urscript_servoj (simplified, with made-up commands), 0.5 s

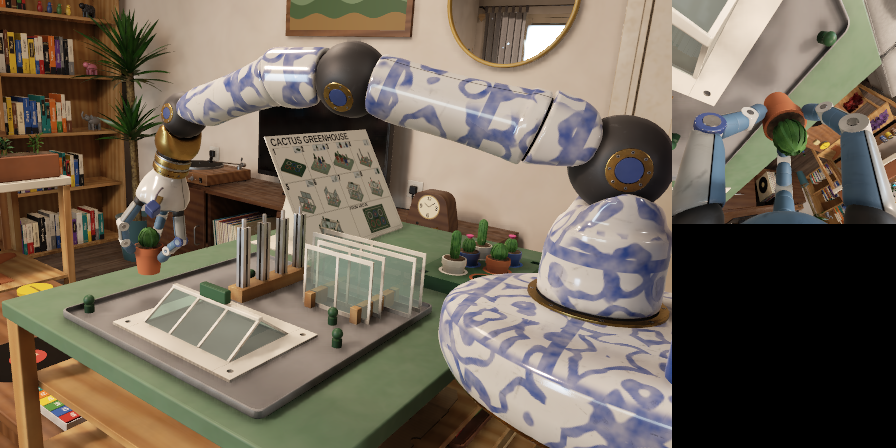R joints -21 72 -32 42 37 54 -15, 771 128 97, 31 7 -95, 93 18 32, 44, tips 0 -30 146, 27 16 146, -26 15 146. Torso joints 589. Base. Camera -59 727 410, 56 -79 -25, -80 -59 6
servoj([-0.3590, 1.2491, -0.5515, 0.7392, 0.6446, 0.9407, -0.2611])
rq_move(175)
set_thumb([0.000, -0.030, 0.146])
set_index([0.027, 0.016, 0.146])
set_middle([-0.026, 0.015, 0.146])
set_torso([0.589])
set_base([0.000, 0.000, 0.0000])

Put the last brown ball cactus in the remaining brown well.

servoj([-0.3822, 0.9888, -0.5694, 0.9014, 0.5802, 1.0510, -0.2964])
rq_move(202)
set_thumb([0.000, -0.010, 0.138])
set_index([0.002, 0.001, 0.133])
set_middle([-0.002, 0.001, 0.133])
